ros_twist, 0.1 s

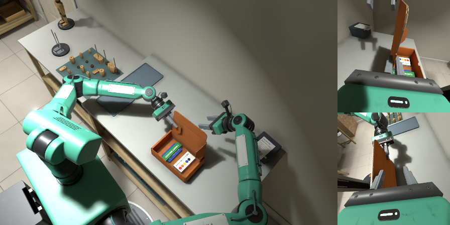R 650 2 265, -22 74 -64, 98 16 -15, 55. L 575 116 168, 12 -93 -35, -99 -13 0, 7. Base. Camera 89 -427 1380, 35 43 -83, 79 -62 0

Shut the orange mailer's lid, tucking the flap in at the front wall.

right_twist: {linear: {x: -0.061, y: 0.112, z: 0.010}, angular: {x: -0.22, y: 0.06, z: 0.00}}
right_gripper: {position: 0.055}
left_twist: {linear: {x: 0.000, y: 0.004, z: -0.001}, angular: {x: 0.00, y: 0.00, z: 0.00}}
left_gripper: {position: 0.000}
cmd_vel: {linear: {x: 0.000, y: 0.000}, angular: {z: 0.00}}
